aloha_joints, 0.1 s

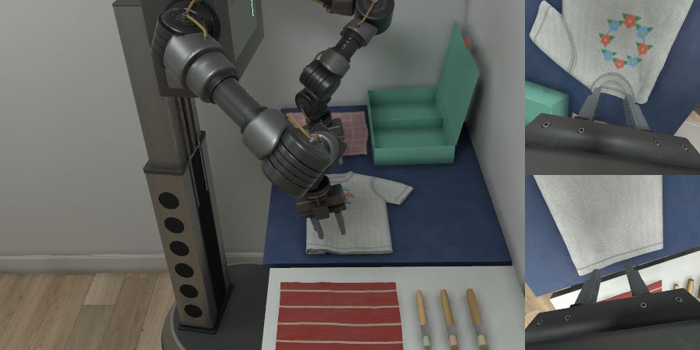R joints 66 39 -114 120 -56 -47 63, 368 -236 70, 23 5 -97, 96 16 23, 44. L joints 75 -7 -131 114 -68 -37 132, 321 65 71, 20 4 -98, -97 -17 -20, 42. Torso joints 870. Base. Camera 579 -1413 1093, -25 78 -57, 97 24 -9
[1.317, -0.116, -2.279, 1.986, -1.185, -0.645, 2.312, 0.38, 1.156, 0.673, -1.993, 2.101, -0.976, -0.823, 1.093, 0.40, 0.870, 0.000, 0.000, 0.000]

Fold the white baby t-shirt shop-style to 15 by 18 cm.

[1.331, 0.031, -2.182, 1.898, -1.095, -0.522, 2.015, 0.38, 1.222, 0.608, -1.957, 1.949, -1.044, -0.584, 1.083, 0.40, 0.870, 0.000, 0.000, 0.000]
